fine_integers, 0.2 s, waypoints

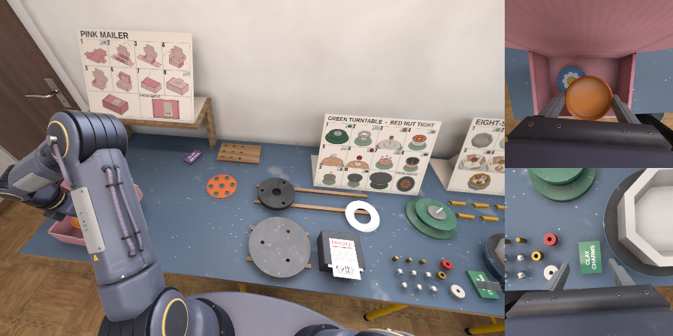R 328 -649 58, 34 3 -94, 10 -100 0, 74. L 301 603 120, 17 -2 -99, -7 -100 1, 85. Base. Head 10 48. Camera 49 13 741, 66 12 -74, 17 -98 0
32814,-64921,5796,-30757,-1486,-5363,7424,30100,60290,12015,31160,-1070,2625,8454,0,0,0,1744,8382

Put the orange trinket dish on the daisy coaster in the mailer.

32731,-64944,5812,-30761,-1482,-5356,7424,30308,64761,11956,31331,4,2734,8237,7,-26,-1,1739,8383
